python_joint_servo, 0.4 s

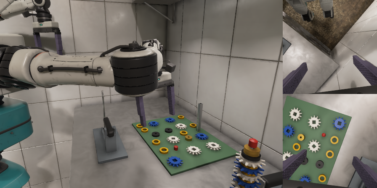R joints 59 92 -53 110 86 -96 -38, 358 -506 989, 3 -12 -99, -82 56 -9, 128. L joints 126 26 -93 87 122 -104 64, 427 107 1200, 0 0 -100, 0 100 0, 128. Torso joints 384. Base. Camera -247 -697 1272, 88 38 -29, 39 -92 -1
right.servo_j([1.025, 1.605, -0.919, 1.920, 1.501, -1.673, -0.656])
right.gripper.move(0.128)
left.servo_j([2.199, 0.451, -1.632, 1.510, 2.129, -1.810, 1.112])
left.gripper.move(0.128)
torso.move(0.384)
base.move(0.000, 0.000, 0.000)

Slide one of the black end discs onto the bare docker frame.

right.servo_j([1.328, 1.481, -1.292, 1.937, 1.357, -1.672, -0.894])
left.servo_j([2.197, 0.454, -1.637, 1.516, 2.129, -1.803, 1.112])
torso.move(0.387)
